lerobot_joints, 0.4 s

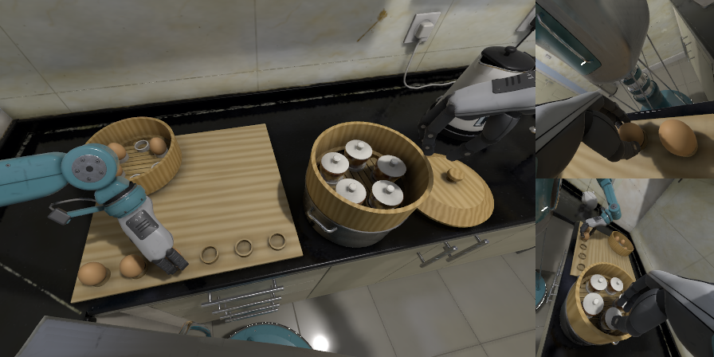R joints 119 71 -103 115 116 -60 -30, 438 -243 249, 1 0 -100, 36 93 0, 18, tips 15 30 124, 21 64 125, 4 63 125. L joints 61 70 -78 125 103 -68 -80, 276 227 50, 0 0 -100, 57 82 0, 33, tips 15 -23 124, 21 -71 125, 4 -71 125. Torso joints 288. Base. Head 6 54. Camera 148 8 533, 58 6 -81, 11 -99 0
{"right_j1.pos": 118.8, "right_j2.pos": 70.7, "right_j3.pos": -103.2, "right_j4.pos": 114.6, "right_j5.pos": 116.0, "right_j6.pos": -59.6, "right_j7.pos": -29.7, "right_grip.pos": 19, "right_thumb_x.pos": 15.2, "right_thumb_y.pos": 30.4, "right_thumb_z.pos": 124.1, "right_index_x.pos": 21.3, "right_index_y.pos": 63.6, "right_index_z.pos": 125.2, "right_middle_x.pos": 4.1, "right_middle_y.pos": 63.4, "right_middle_z.pos": 125.3, "left_j1.pos": 61.0, "left_j2.pos": 70.1, "left_j3.pos": -78.5, "left_j4.pos": 125.5, "left_j5.pos": 103.1, "left_j6.pos": -67.7, "left_j7.pos": -79.6, "left_grip.pos": 35, "left_thumb_x.pos": 15.3, "left_thumb_y.pos": -22.8, "left_thumb_z.pos": 124.3, "left_index_x.pos": 20.9, "left_index_y.pos": -71.2, "left_index_z.pos": 125.3, "left_middle_x.pos": 3.5, "left_middle_y.pos": -71.4, "left_middle_z.pos": 125.2, "t1.pos": 288.3, "forward.pos": 0.0, "left.pos": 0.0, "turn_left.pos": 0.0, "pan.pos": 6.4, "tilt.pos": 54.3}

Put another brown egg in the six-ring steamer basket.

{"right_j1.pos": 118.8, "right_j2.pos": 70.7, "right_j3.pos": -103.2, "right_j4.pos": 114.6, "right_j5.pos": 116.0, "right_j6.pos": -59.6, "right_j7.pos": -29.7, "right_grip.pos": 19, "right_thumb_x.pos": 15.8, "right_thumb_y.pos": 30.5, "right_thumb_z.pos": 124.3, "right_index_x.pos": 21.3, "right_index_y.pos": 63.7, "right_index_z.pos": 125.2, "right_middle_x.pos": 4.3, "right_middle_y.pos": 62.7, "right_middle_z.pos": 125.2, "left_j1.pos": 63.9, "left_j2.pos": 72.0, "left_j3.pos": -75.5, "left_j4.pos": 127.1, "left_j5.pos": 107.1, "left_j6.pos": -71.0, "left_j7.pos": -78.0, "left_grip.pos": 19, "left_thumb_x.pos": 15.5, "left_thumb_y.pos": -36.8, "left_thumb_z.pos": 121.2, "left_index_x.pos": 20.9, "left_index_y.pos": -61.3, "left_index_z.pos": 123.3, "left_middle_x.pos": 4.1, "left_middle_y.pos": -66.8, "left_middle_z.pos": 124.2, "t1.pos": 288.3, "forward.pos": 0.0, "left.pos": 0.0, "turn_left.pos": 0.0, "pan.pos": 6.4, "tilt.pos": 54.3}
